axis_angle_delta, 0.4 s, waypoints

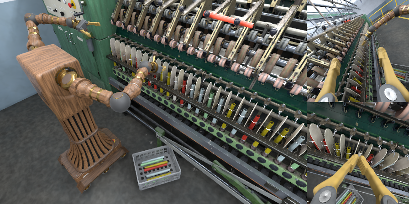R 559 -429 1054, 87 7 -49, 9 -100 1, 0. L 393 69 1237, 27 -96 -7, -91 -23 -34, 100. Camera -194 -1046 1683, 52 49 -70, 68 -73 -2

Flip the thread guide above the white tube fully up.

right position: 4.5 -1.7 -6.4; rotation: 0.04 0.75 -0.67 7.6
left position: 0.0 0.0 0.0
